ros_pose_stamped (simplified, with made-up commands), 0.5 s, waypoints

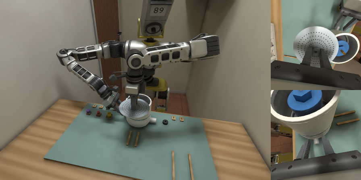R 337 -100 68, 1 67 -74, 100 -1 0, 36. L 441 -18 203, 0 0 -100, -100 2 0, 23. Base. Camera 915 73 583, -83 -15 -53, -19 98 1
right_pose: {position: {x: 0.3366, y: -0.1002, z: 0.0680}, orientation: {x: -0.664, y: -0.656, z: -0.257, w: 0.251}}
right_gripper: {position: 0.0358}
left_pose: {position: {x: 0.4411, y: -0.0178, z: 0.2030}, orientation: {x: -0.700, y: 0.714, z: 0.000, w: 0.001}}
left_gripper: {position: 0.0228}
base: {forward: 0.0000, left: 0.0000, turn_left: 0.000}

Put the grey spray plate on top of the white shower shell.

right_pose: {position: {x: 0.3367, y: -0.1002, z: 0.0682}, orientation: {x: -0.665, y: -0.656, z: -0.256, w: 0.250}}
left_pose: {position: {x: 0.3726, y: -0.0156, z: 0.2038}, orientation: {x: -0.700, y: 0.714, z: 0.000, w: 0.001}}
left_gripper: {position: 0.0002}
